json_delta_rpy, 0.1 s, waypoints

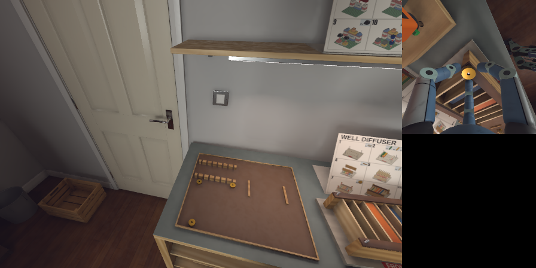R 400 -518 993, 0 0 -100, -42 91 0, 36, tips 0 -26 146, 23 13 146, -22 13 146. Base. Camera 55 229 1574, 78 18 -60, 22 -98 0

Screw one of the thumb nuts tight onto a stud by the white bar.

{"arm": {"position": {"x": 0.2, "y": -0.4, "z": -0.1}, "rotation": {"roll": 0.0, "pitch": 0.0, "yaw": -0.3}, "grip": 0.19, "thumb": {"thumb_x": 0.0, "thumb_y": 3.8, "thumb_z": -0.4}, "index": {"index_x": -4.0, "index_y": -2.3, "index_z": -0.9}, "middle": {"middle_x": 4.0, "middle_y": -2.3, "middle_z": -0.9}}, "base": {"forward": -0.1, "left": -0.1, "turn_left": 0.0}}
